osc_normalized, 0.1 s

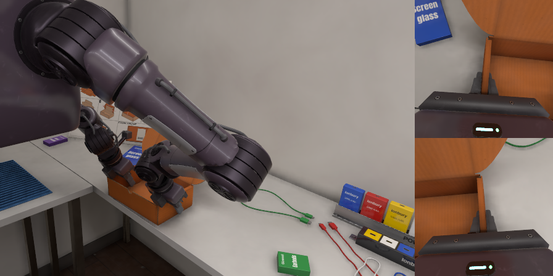R 421 -106 820, 52 0 -86, 1 -100 1, 9. L 418 114 820, 52 1 -85, 2 -100 0, 10. Base. Camera -207 -679 1387, 74 57 -37, 63 -77 8

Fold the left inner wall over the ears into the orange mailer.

[0.040, -0.032, 0.001, 0.000, 0.000, 0.000, 0.99, 0.038, -0.029, 0.004, 0.000, 0.000, 0.000, 0.84, 0.000, 0.000, 0.000]
